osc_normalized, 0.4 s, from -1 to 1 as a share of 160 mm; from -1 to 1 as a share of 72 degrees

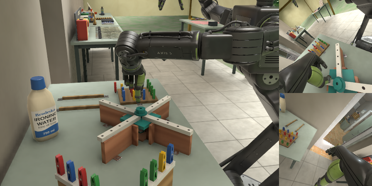R 353 -383 383, 0 0 -100, 100 0 0, 96, tips 15 -12 123, 21 106 124, 4 106 125, -13 107 122, -28 104 102. L 520 270 130, 0 1 -100, 12 99 1, 14, tips 15 -26 124, 15 -67 126, 6 -43 74, -10 -40 66, -21 -39 60. Base. Camera 506 1062 464, 1 -93 -38, -100 -2 0

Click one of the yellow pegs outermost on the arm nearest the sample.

[-0.002, 0.003, 0.001, 0.000, 0.000, 0.000, -1.00, 0.000, 0.000, 0.000, 0.000, 0.000, 0.000, 0.000, 0.000, 0.000, 0.000, 0.000, 0.000, 0.000, 0.000, 0.000, 0.039, -0.333, -0.053, -0.005, -0.004, 0.379, 0.89, 0.003, -0.019, 0.001, -0.002, 0.021, 0.003, 0.001, -0.003, 0.000, -0.001, 0.000, 0.003, -0.001, 0.000, -0.007, 0.000, 0.000, 0.000]
